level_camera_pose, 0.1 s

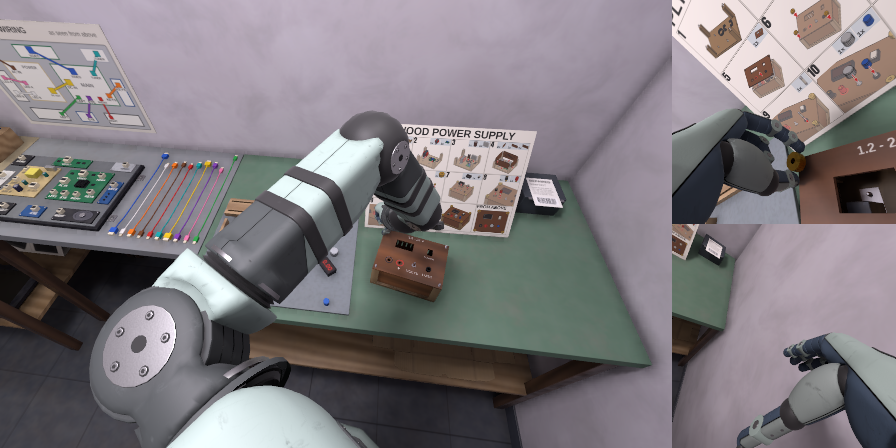R 520 215 -184, 0 100 0, 69 0 73, 81, tips 13 -10 103, 18 89 104, 3 90 105, -11 90 102. L 134 670 511, -2 100 3, 17 3 -98, 2, tips 2 -28 104, 26 -49 106, 6 -38 59, -9 -35 52. Base. Head 43 52. Camera 764, 0 79 62, 100 0 0
R630554204500600500569500573081t500500500i500500500m500500500r500500500 L534668378498600503517503402002t500500500i500500500m500500500r500500500 B500500500 E500500

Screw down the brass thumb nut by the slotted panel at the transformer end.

L534668378498600503517503402011t509507500i491494500r500500499
